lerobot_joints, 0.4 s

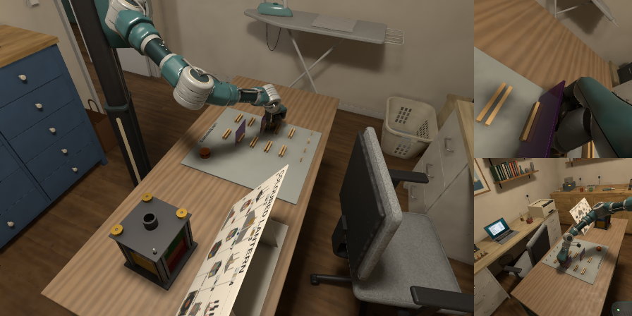R joints 58 50 -84 78 98 -36 -41, 577 -195 26, 0 0 -100, 58 81 0, 21, tips 15 22 125, 15 71 126, 6 44 74, -10 40 66, -21 39 59. Torso joints 820. Base. Camera 289 -1145 769, 10 71 -70, 99 -13 2
{"j1.pos": 58.3, "j2.pos": 50.1, "j3.pos": -83.9, "j4.pos": 77.6, "j5.pos": 98.3, "j6.pos": -36.2, "j7.pos": -40.8, "grip.pos": 22, "thumb_x.pos": 15.0, "thumb_y.pos": 21.6, "thumb_z.pos": 124.6, "index_x.pos": 15.1, "index_y.pos": 71.1, "index_z.pos": 125.7, "middle_x.pos": 6.1, "middle_y.pos": 43.8, "middle_z.pos": 74.0, "ring_x.pos": -9.7, "ring_y.pos": 40.2, "ring_z.pos": 65.9, "little_x.pos": -21.0, "little_y.pos": 38.9, "little_z.pos": 59.4, "t1.pos": 819.5, "forward.pos": 0.0, "left.pos": 0.0, "turn_left.pos": 0.0}

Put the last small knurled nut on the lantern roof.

{"j1.pos": 58.3, "j2.pos": 50.1, "j3.pos": -83.8, "j4.pos": 77.5, "j5.pos": 98.3, "j6.pos": -36.2, "j7.pos": -40.9, "grip.pos": 10, "thumb_x.pos": 15.0, "thumb_y.pos": 29.1, "thumb_z.pos": 124.7, "index_x.pos": 15.2, "index_y.pos": 61.3, "index_z.pos": 125.8, "middle_x.pos": 6.0, "middle_y.pos": 43.8, "middle_z.pos": 74.2, "ring_x.pos": -9.8, "ring_y.pos": 40.2, "ring_z.pos": 65.4, "little_x.pos": -20.7, "little_y.pos": 38.8, "little_z.pos": 59.4, "t1.pos": 819.5, "forward.pos": 0.0, "left.pos": 0.0, "turn_left.pos": 0.0}
